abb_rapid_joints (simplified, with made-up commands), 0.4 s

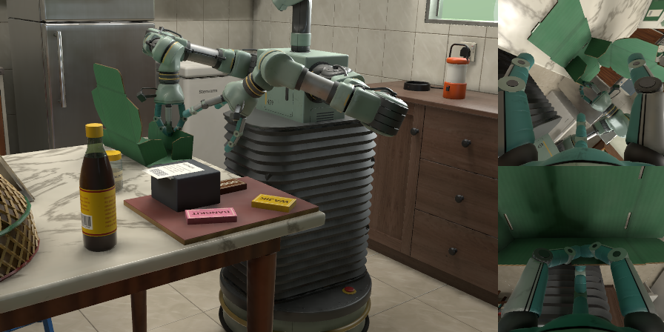R joints 105 18 -95 98 -110 106 -17, 471 -29 54, 1 1 -100, -47 -88 -1, 0, tips 0 -6 142, 6 2 141, -9 4 141. L joints 79 72 -58 115 -89 75 19, 473 241 139, 35 -68 -64, 92 11 38, 142, tips 0 80 148, 70 -40 147, -70 -40 147. Torso joints 138. Base. Camera 1194 1570 453, -51 -81 -27, -85 53 2
T_ROB_R: MoveAbsJ [105.2,17.8,-94.9,97.5,-109.6,105.9,-16.7], v10, fine, tool0;
T_ROB_R: g_MoveTo 0.0;
T_ROB_R: Set_thumb [0.0,-6.1,142.0];
T_ROB_R: Set_index [5.9,1.7,140.7];
T_ROB_R: Set_middle [-9.0,3.8,141.1];
T_ROB_L: MoveAbsJ [78.5,71.6,-57.7,114.9,-88.7,74.9,18.8], v10, fine, tool0;
T_ROB_L: g_MoveTo 142.1;
T_ROB_L: Set_thumb [0.0,80.4,147.9];
T_ROB_L: Set_index [69.6,-39.9,147.2];
T_ROB_L: Set_middle [-69.6,-39.9,147.2];
Set_torso [138.1];
Set_base [0.0,0.0,0.0];

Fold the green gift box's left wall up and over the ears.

T_ROB_R: MoveAbsJ [106.2,16.4,-95.9,91.6,-106.0,108.7,-23.5], v60, fine, tool0;
T_ROB_R: g_MoveTo 9.2;
T_ROB_R: Set_thumb [0.0,7.9,132.1];
T_ROB_R: Set_index [-13.1,-7.3,126.7];
T_ROB_R: Set_middle [12.7,-6.9,126.6];
T_ROB_L: MoveAbsJ [74.9,72.5,-58.4,116.2,-88.8,70.9,18.7], v60, fine, tool0;
T_ROB_L: g_MoveTo 119.6;
T_ROB_L: Set_thumb [0.0,65.8,146.5];
T_ROB_L: Set_index [58.0,-33.4,146.3];
T_ROB_L: Set_middle [-57.5,-33.3,146.2];
